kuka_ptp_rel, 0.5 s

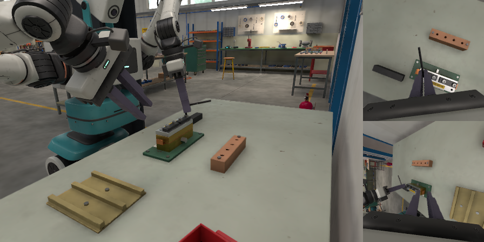R joints 108 65 -94 86 -42 85 25, 469 -243 994, -1 70 -71, -1 -71 -70, 23. L joints 146 3 -130 105 -46 59 100, 413 38 915, 19 10 -98, 50 -87 1, 5. Torso joints 237. Base. Camera 819 -623 1137, -52 79 -33, 84 54 -3

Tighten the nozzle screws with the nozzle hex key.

R: PTP_REL {A1 -0.02, A2 -0.02, A3 -0.01, A4 -0.07, A5 0.01, A6 0.02, A7 -0.05}
L: PTP_REL {A1 -7.18, A2 5.67, A3 1.08, A4 -6.73, A5 4.74, A6 5.34, A7 -8.84}
L: GRIP(0.1)
